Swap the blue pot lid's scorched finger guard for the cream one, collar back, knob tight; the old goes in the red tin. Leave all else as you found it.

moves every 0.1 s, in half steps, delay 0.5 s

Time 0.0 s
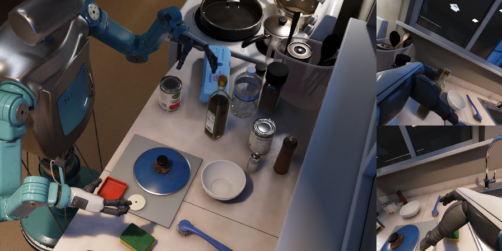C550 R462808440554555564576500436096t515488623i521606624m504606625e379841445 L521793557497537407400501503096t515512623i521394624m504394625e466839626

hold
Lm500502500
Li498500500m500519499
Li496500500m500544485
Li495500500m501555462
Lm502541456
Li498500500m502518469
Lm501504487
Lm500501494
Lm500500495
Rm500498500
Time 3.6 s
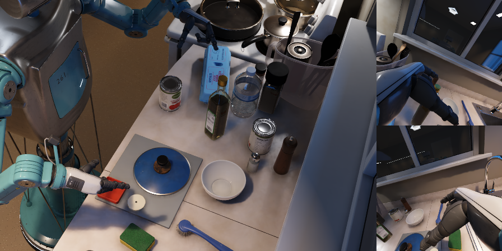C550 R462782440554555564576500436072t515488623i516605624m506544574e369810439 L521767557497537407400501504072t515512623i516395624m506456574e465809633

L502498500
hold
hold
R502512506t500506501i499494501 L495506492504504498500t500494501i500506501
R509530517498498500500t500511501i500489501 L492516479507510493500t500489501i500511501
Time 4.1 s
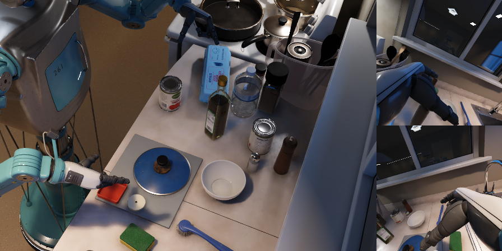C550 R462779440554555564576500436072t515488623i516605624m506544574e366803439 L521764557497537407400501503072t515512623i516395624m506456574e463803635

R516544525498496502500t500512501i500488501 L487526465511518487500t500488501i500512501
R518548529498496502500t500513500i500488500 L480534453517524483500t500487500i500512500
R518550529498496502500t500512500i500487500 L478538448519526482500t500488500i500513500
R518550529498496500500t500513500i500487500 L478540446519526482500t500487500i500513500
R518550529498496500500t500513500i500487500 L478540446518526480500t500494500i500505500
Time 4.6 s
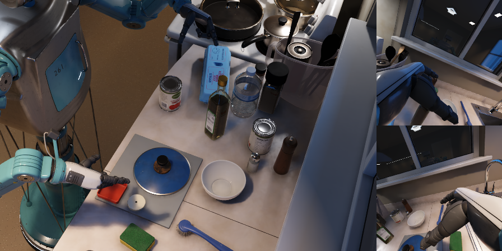C550 R462780441554556564577500436066t515491624i515601625m506544574e366804440 L521764556496539408400503506066t515509624i516399625m506456574e463803635

R518552529t500512500i500488500 L476538446518526480500t501482499i501516499m500500498
R519552531498496502500t500510500i500489500 L476538446519526482500t500497500i500503500m500501500
R519552531498496502500t500509500i500495500 L476538446519528482500t500501500m500500501
R520550528498496502500t500498500i500499500 L478540446520528480500t499504500i499495500m500500501
R518550529498496500500t501508498i501489498m500500499 L478540446520526480500i499498500
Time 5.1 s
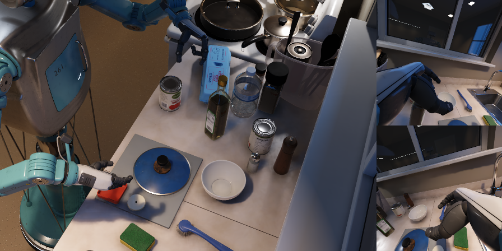C550 R467793449550558565579499439036t515511624i515581625m506544574e366809445 L515775543484554417405515529037t515489624i516419625m506456574e464803632

R518550529498496500500t500502500i500498500m500500501 L476540446519526482500
R519552531498496502500t500507499i500494499m500500499 L476540446519526482500
R519552531t501516496i502487496m500500497 L474540446518526480500
R518550529498498502500t499499501i499503501m500500501 L475538444518526480500
R518550529498496500500m500500502 L473540444519526482500
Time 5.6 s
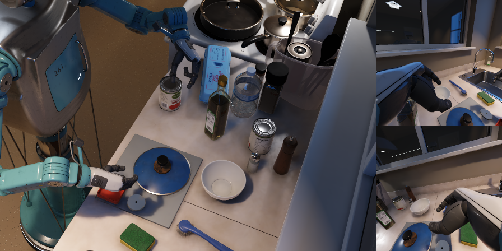C550 R472807457547559565581500442020t515522624i515570625m506544574e366814452 L508786529476571434420523555030t515485624i516423625m506457574e468801625

R518550529498496500500t499491502m500500502 L473540444519526482500
R518552529498496502500 L476540446518526480500
R518552529498496502500 L476540448518526480500
R516548527 L480544451519526482500
R514542523498498500500 L484548457518526480500
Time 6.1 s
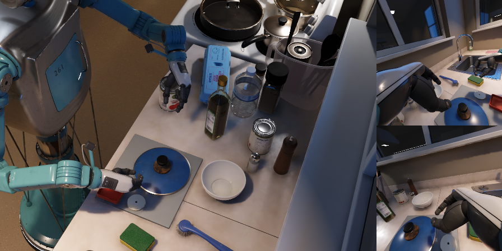C550 R477821465544561566583500444006t515532623i516561624m506544573e368818458 L501797515475585454440524576030t515484624i515422625m506457574e473799615

R509528515498498500500 L489552463518526480500
R504512506498498500500 L491554469518526480500
L498558474519526482500
R500500500 L503562482519526482500
L505556488517522485500
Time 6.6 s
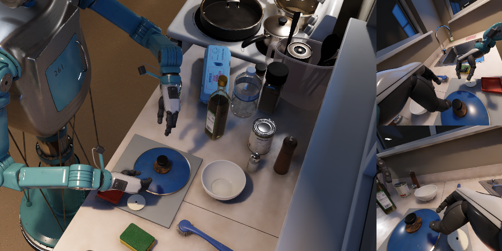C550 R482835472541562567585500447015t515526624i515568626m506544574e370821464 L496809502482595475464517592030t515484624i515422625m506457574e475796601

L505542494513518487500
L504526498507510491500
L502512500502504496500
L500502500
hold
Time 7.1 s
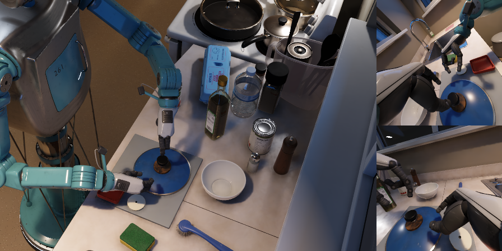C550 R482837473541563566586500448015t515526624i515568626m506544574e371821465 L495825496495600495490504599030t515484624i515422625m506457574e475792590

hold
R505510508 L500504500500504500500
R512526519 L500508498500512500500
R520540528500500502500 L500514498500522500500
R525548534 L500520498500530500500
R520546528 L500522496500534502500
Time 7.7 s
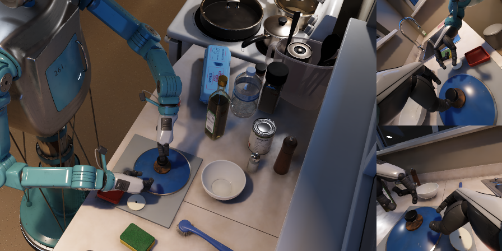C550 R482837474541563566586500448015t515526624i515568626m506544574e371821465 L496830496500600500497500600030t515484624i515422625m506457574e475791587

R511538517 L500522496500534502500
R504532506500502500500 L500518498500530500500
R500528502 L500514500500522500500
R498520502 L500512500500518500500e503484486
R498516502i500501500 L500512498500516500500e505482486
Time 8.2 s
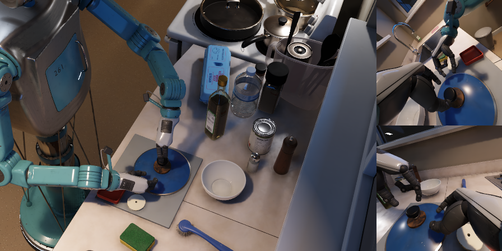C550 R486845479540563567586500448015t515526624i515568626m506544574e374823469 L496833495500600500511500599030t515484624i515422625m506457574e475791585

L502512498500516500500e501484484
L502512500500516500500e499486482
Rt497500500i498502499 L502510500500516500500e498484480
L502510500500516500500e496484478
Ri498502500 L502510500500514500500e494486476
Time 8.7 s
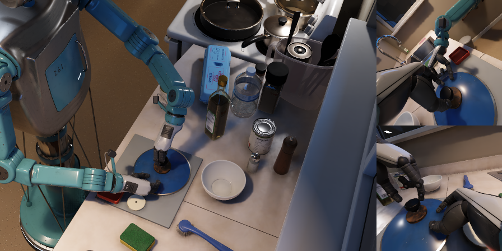C550 R488851481541562566585500448015t516525624i516567626m506544574e376824472 L495837495499600500536500593030t515484624i515422625m506457574e474787578

Rt497501500i499501500 L502510500500512500500e494486476
Rt498507499i500496500m500500498 L502508500500510500500e495488482
Rt499512497i501490498m500500497
Rt499514496i501488497m500500497
Rt499510498i501490498m500500497
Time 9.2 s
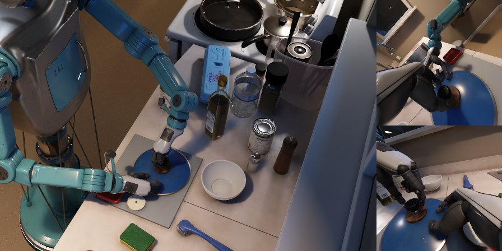C550 R488852481541562566585500448015t517525624i516568625m506544574e376824471 L496840495500600500549500587030t515484624i515422625m506457574e474783573

R496512504t498500500i500498500m500500497 L500500500t500499500
Rt498494502i499504502m500500497 Lt500494500i500506500
Rt498492502i499505502m500500497 Lt500489500i500511500
Rt498492502i499506502 Lt501494500i501505500m500500499
Rt498493502i499507502 Lt501489498i501509498m500500497
